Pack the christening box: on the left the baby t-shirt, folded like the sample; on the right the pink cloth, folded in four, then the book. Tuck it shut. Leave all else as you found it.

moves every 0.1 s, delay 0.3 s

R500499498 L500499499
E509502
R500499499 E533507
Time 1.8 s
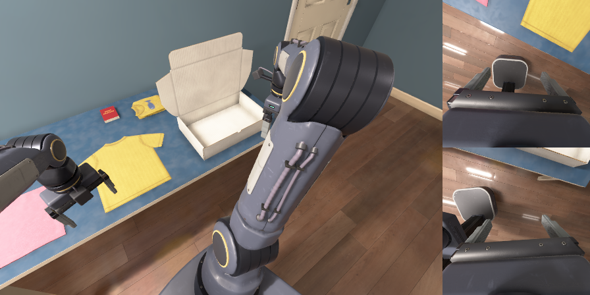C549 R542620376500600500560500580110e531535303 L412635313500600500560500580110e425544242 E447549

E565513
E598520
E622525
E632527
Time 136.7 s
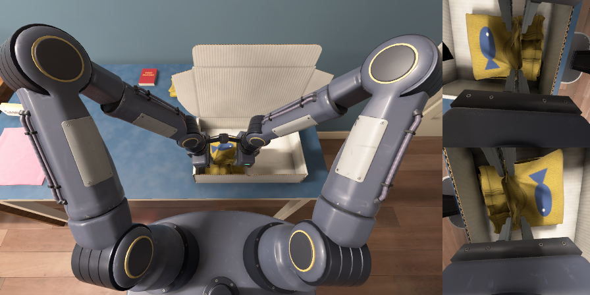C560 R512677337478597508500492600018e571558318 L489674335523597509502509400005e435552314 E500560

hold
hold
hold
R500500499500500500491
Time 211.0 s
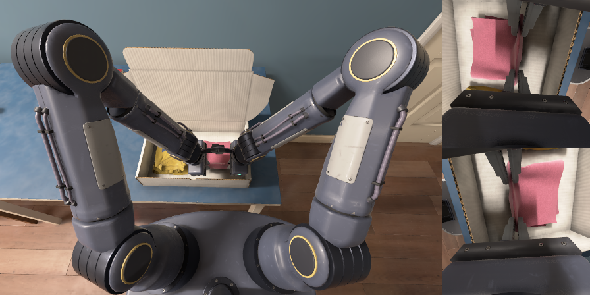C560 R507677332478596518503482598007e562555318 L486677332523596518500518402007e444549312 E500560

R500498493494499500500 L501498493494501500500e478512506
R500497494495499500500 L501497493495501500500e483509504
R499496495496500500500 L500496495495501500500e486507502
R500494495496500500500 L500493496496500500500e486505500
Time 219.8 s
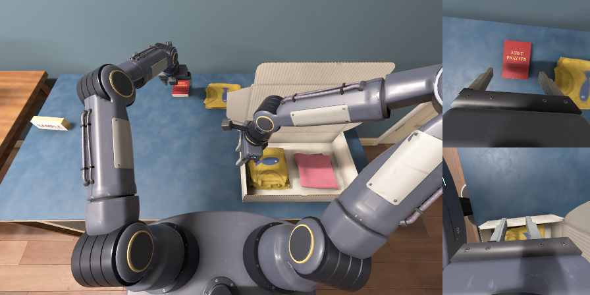C560 R513653329474597501502500600040e584549301 L451670431500592540600500501099e436587336 E500560

hold
hold
hold
hold
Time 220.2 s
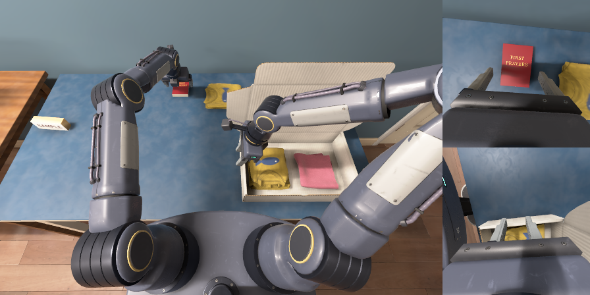C560 R513654329474597501502500600040e584549301 L450675434500592540600500500099e438594338 E500560

hold
L500498499
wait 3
L500501500
L499504501
L499507500
L500508500
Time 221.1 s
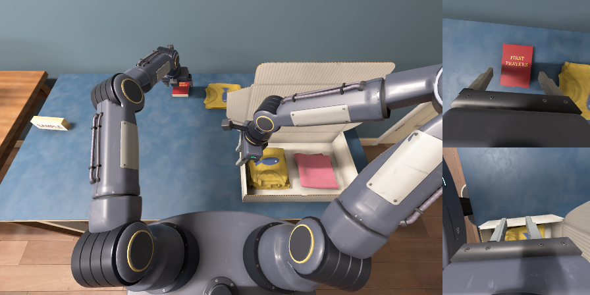C560 R513654329474597501502500600040e584549301 L450675434500591541600500501099e438594338 E500560

L500507501
L499507501
L499508501
L499508501
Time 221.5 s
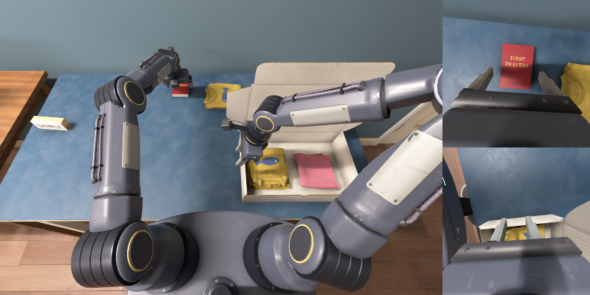C560 R513654329474597501502500600040e584549301 L450678435500591541600500501099e438596338 E500560

L500506501
L500505500
hold
hold
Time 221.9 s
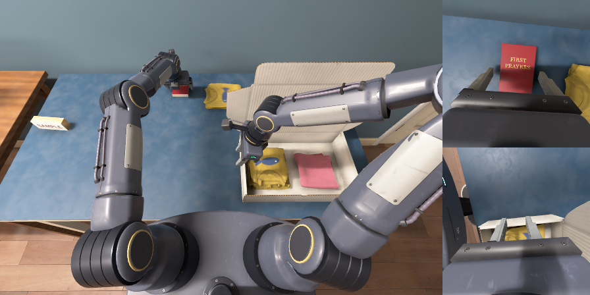C560 R513654329474597501502500600040e584549301 L450681436500591541600500501099e439600339 E500560

L500499499
hold
L500499499500501500493
hold
L500499499501500500493
hold
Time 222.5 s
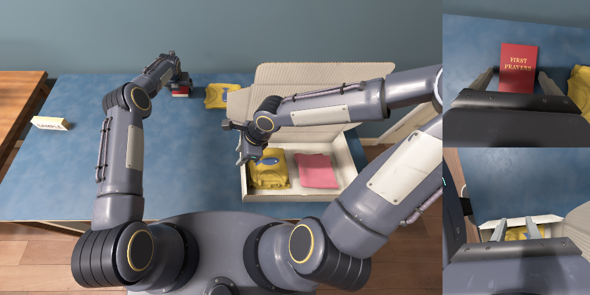C560 R513654329474597501502500600040e584549301 L450683436499591541600500501099e439602339 E500560

L500499499500500500493
hold
L501499498500500500493
hold
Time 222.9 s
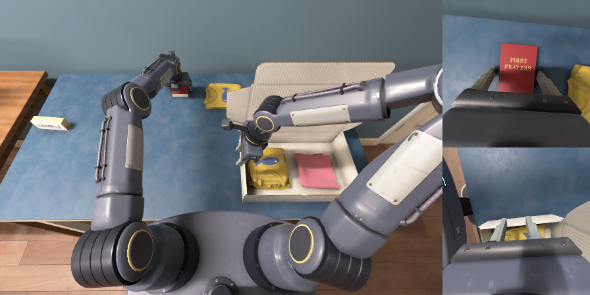C560 R513654329474597501502500600040e584549301 L450683436500591541600500500092e439602339 E500560

L500499499
L499499499500500500493
hold
L500499499500500500493
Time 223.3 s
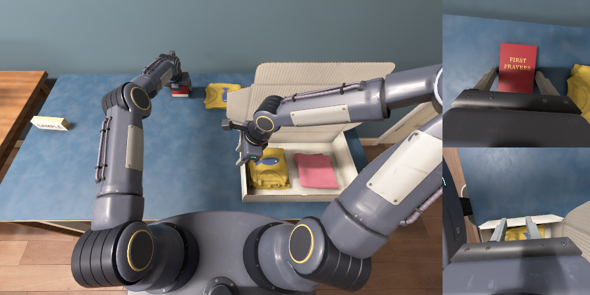C560 R513654329474597501502500600040e584549301 L450683436500591541600500500085e439602339 E500560

hold
L500499499500500500493
hold
R502498499 L500499498500500500493
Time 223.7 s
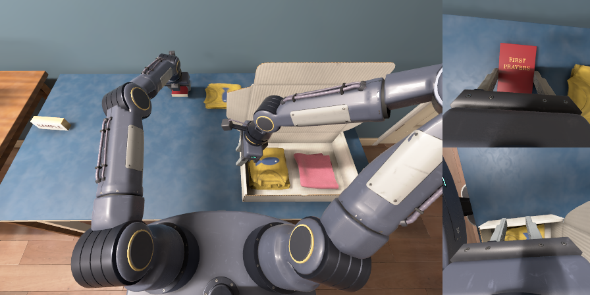C560 R513654329474597501502500600040e584549301 L450683436500591541600500500074e439602339 E500560

R506496499500500501500
R509495499 L500497498
R511494500500499501500 L500492498
R511493500500499502500 L500488499
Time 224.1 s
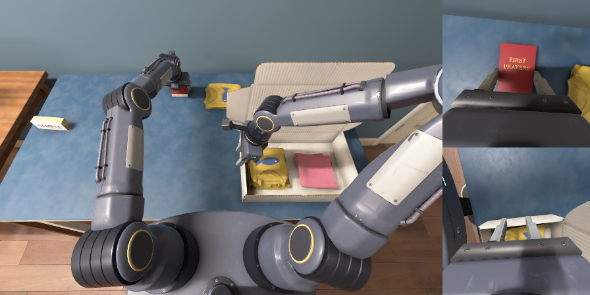C560 R514653329474597501502500600040e584549300 L450683436500591541600500500074e439602339 E500560

R512493500 L500486498
R513493500500500502500 L500485496
R514492500500500502500 L500484496
R515491500500499502500 L500484495
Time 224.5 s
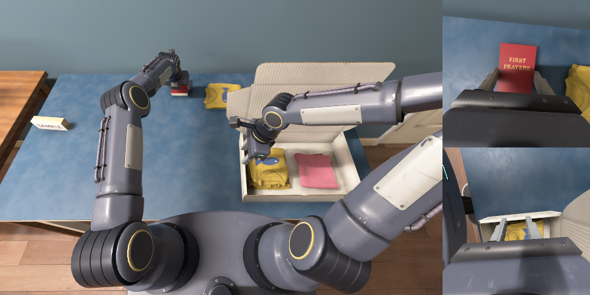C560 R518651329472596500501500600040e588548296 L450681436500591541600500500074e439600339 E500560

R515491500500499502500 L500484494
R516490500500500503500 L500483492
R517490500500500503500 L501482487
R518490500501499502500 L502482482
